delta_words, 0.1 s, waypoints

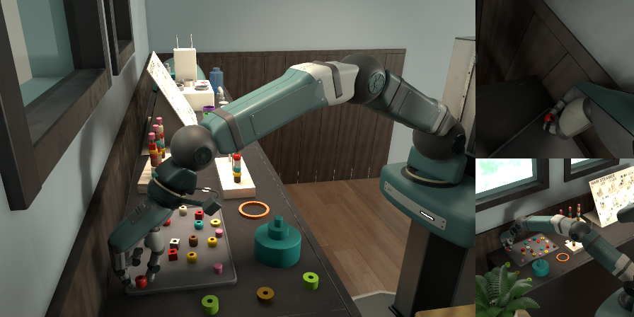R -163 432 509, 0 100 0, -88 0 -48, 5, tips 15 32 124, 16 61 125, 6 44 72. Base. Camera 454, 0 39 92, 100 0 0

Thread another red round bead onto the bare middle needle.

R right 3 up 23 away 9 tipaway 0 close 5t501510497i501491497m500500498 B501500500
